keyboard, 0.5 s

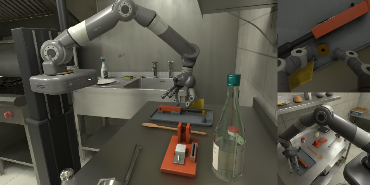R 226 337 991, -14 99 -4, -60 -6 79, 39, tips 0 -33 176, 30 124 157, 0 30 178, -30 124 157. Camera 389, -1 25 97, 100 5 0

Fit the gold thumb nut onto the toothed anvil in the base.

> d3 f22 w2 x3 thumb 0 4 0 middle 0 -4 0
